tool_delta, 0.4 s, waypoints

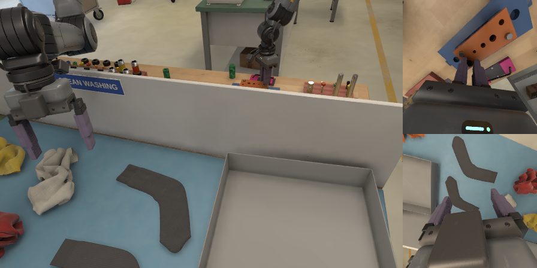R -300 342 376, 4 97 -24, -99 0 -16, 94. L 219 640 1047, 1 100 0, -37 0 93, 16. Base. Camera 727, -6 66 75, 100 9 0

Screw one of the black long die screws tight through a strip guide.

R500500500 L500500499499500446500 B500500500
